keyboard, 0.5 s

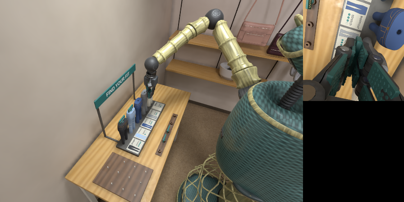R 17 687 839, 0 100 0, -92 0 39, 7. Camera 963, 2 67 74, 100 -4 0

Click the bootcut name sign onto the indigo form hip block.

> a77 r3 s17 x7
